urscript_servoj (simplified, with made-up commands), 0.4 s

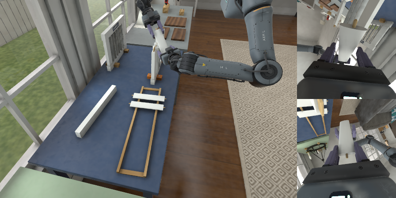R joints 87 11 -101 78 -37 49 68, 424 157 369, -53 70 -49, -85 -45 28, 47. L joints -26 43 13 118 -52 24 45, 370 211 292, 41 -89 -17, 85 45 -28, 66. Torso joints 528. Base. Camera 286 1113 767, 14 -71 -68, -98 -20 0
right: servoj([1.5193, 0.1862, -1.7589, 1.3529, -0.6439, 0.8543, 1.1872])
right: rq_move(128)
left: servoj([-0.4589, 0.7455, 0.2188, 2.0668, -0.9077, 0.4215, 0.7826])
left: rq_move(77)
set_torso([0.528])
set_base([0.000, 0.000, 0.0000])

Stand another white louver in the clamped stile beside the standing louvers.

right: servoj([1.5102, 0.2668, -1.7363, 1.4891, -0.6616, 0.7124, 1.2482])
right: rq_move(154)
left: servoj([-0.6288, 0.7844, 0.4151, 2.0676, -0.9380, 0.4990, 0.7864])
